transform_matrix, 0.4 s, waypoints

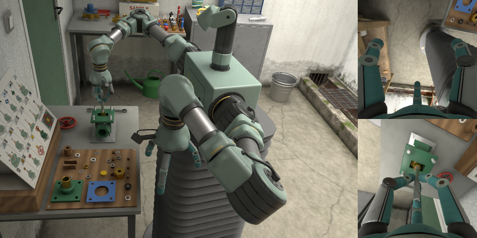R 395 -373 185, 0 0 -100, 94 -34 0, 10, tips 0 -14 147, 10 6 147, -11 6 147. L 278 298 366, 0 0 -100, 50 -87 0, 142, tips 0 82 147, 71 -41 147, -71 -41 147. Base. Camera 487 890 967, -29 -77 -57, -95 29 9
right matrix: 0.340 0.940 0.002 0.395 0.940 -0.340 0.000 -0.373 0.001 0.002 -1.000 0.185; gripper: 0.010; thumb: 0.000 -0.014 0.147; index: 0.010 0.006 0.147; middle: -0.011 0.006 0.147
left matrix: 0.868 0.496 0.000 0.278 0.496 -0.868 0.000 0.298 0.000 0.000 -1.000 0.366; gripper: 0.142; thumb: 0.000 0.082 0.147; index: 0.071 -0.041 0.147; middle: -0.071 -0.041 0.147
base: 0.000 0.000 0.000

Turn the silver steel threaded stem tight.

right matrix: 0.340 0.940 0.001 0.395 0.940 -0.340 0.000 -0.374 0.000 0.001 -1.000 0.185; gripper: 0.003; thumb: 0.000 0.005 0.137; index: -0.010 -0.005 0.132; middle: 0.010 -0.006 0.132
left matrix: 0.869 0.496 0.000 0.278 0.496 -0.869 -0.001 0.298 -0.001 0.000 -1.000 0.366
